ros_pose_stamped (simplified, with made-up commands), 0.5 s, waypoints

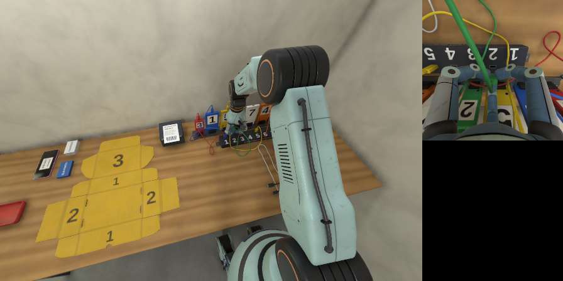R 521 -49 850, -11 0 -99, 50 86 -5, 9, tips 0 -13 131, 10 6 131, -11 6 132. Base. Camera 44 192 1509, 56 -14 -82, -24 -97 0
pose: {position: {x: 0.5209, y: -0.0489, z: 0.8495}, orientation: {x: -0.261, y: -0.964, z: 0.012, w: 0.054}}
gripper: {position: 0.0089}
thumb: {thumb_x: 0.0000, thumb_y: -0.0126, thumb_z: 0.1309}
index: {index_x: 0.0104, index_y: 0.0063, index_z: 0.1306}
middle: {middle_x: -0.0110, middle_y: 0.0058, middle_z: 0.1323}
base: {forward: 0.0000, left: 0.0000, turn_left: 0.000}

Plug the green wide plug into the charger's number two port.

pose: {position: {x: 0.5161, y: -0.0488, z: 0.8343}, orientation: {x: -0.261, y: -0.963, z: 0.017, w: 0.062}}
gripper: {position: 0.0001}
thumb: {thumb_x: 0.0000, thumb_y: -0.0066, thumb_z: 0.1279}
index: {index_x: 0.0024, index_y: 0.0013, index_z: 0.1256}
middle: {middle_x: -0.0019, middle_y: 0.0009, middle_z: 0.1251}
base: {forward: 0.0000, left: 0.0001, turn_left: 0.000}
